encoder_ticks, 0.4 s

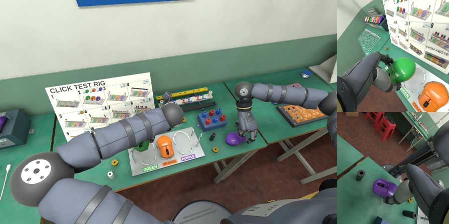R joints 85 41 -98 96 114 -104 -129, 418 -211 67, 0 0 -100, -100 -10 0, 72, tips 15 3 125, 24 91 126, 6 90 125, -10 40 66, -21 39 59. L joints 110 49 -109 124 75 -109 139, 454 269 168, 0 0 -100, -36 -93 0, 58, tips 15 -10 124, 23 -84 126, 6 -81 125, -10 -42 56, -22 -41 51. Torso joints 641. Base. Camera 144 279 742, 57 -21 -79, -29 -96 5
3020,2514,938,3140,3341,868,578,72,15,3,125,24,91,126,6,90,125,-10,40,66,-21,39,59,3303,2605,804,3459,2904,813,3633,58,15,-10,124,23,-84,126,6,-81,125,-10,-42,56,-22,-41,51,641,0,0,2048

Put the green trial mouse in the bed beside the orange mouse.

3021,2515,939,3141,3342,867,578,73,15,3,125,24,91,126,6,91,125,-10,40,66,-21,39,59,3235,2495,684,3371,2933,894,3870,43,16,-26,123,23,-74,125,6,-73,123,-10,-43,55,-21,-40,52,641,0,0,2048
